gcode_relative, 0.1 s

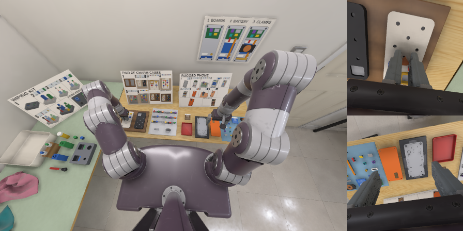R 336 -241 1050, 0 0 -100, 0 100 0, 94. L 427 427 852, 0 0 -100, 2 100 0, 17. Base. Camera 8 5 1709, 48 3 -88, 6 -100 0

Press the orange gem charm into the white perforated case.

T2 G91 G1 X0.0 Y0.0 Z0.0 A0.0 B0.0 C0.0 S0.3
